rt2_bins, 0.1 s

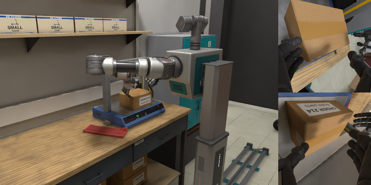R 494 -73 262, 30 71 -64, -36 70 61, 80, tips 0 -42 146, 23 56 147, 0 56 147, -23 56 147. L 481 128 261, 40 -66 -64, -27 -75 60, 93, tips 0 58 145, 23 -53 147, 0 -53 147, -23 -53 147. Base. Camera -750 1226 706, 70 -66 -27, -69 -73 0

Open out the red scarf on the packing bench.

0 123 126 133 128 128 128 63 128 127 128 128 128 128 128 128 128 128 128 128 123 128 133 128 128 128 62 128 128 128 128 128 128 128 128 128 128 128 128 128 128 128
